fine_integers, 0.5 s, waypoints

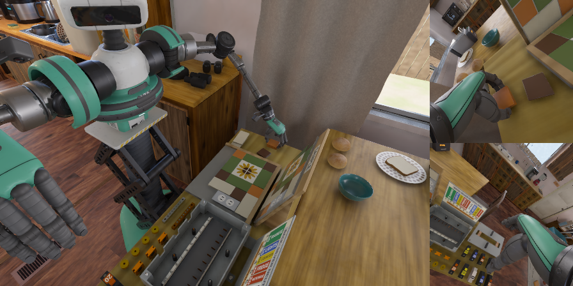R 408 -435 1291, 0 -1 -100, 100 0 0, 96, tips 15 -12 123, 21 106 124, 4 106 125, -13 107 122, -28 104 102. L 493 427 821, 0 1 -100, -100 3 0, 48, tips 15 -15 124, 23 -78 125, 6 -78 125, -10 -40 63, -21 -39 58. Base. Camera 680 -458 1556, -39 64 -66, 85 53 2
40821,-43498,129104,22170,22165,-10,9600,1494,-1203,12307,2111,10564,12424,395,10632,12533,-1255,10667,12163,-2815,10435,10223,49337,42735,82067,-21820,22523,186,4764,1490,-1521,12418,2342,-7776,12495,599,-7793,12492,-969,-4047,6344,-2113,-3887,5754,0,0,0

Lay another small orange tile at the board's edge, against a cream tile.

40816,-43520,129104,22171,22166,-8,9600,1492,-1200,12307,2113,10562,12425,393,10631,12533,-1256,10666,12164,-2816,10434,10224,47599,37218,84730,-21818,22521,181,3205,1590,-2821,12318,2342,-7076,12495,600,-7093,12392,-960,-4043,5801,-2061,-3964,5303,-3,-2,-2
